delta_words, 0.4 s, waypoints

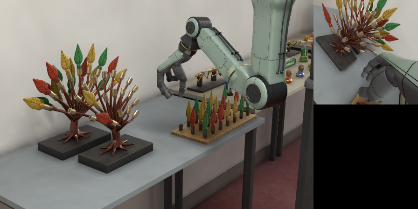R 59 568 1764, 17 98 7, -88 12 46, 27, tips 19 33 148, 31 79 149, 8 80 149, -13 48 80. Camera 780, 0 33 94, 100 1 0

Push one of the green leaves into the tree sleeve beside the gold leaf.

R right 118 down 56 away 62 tipnear 3 cw 12 tipleft 10 close 1t500501500i500499500m500500500r500500500
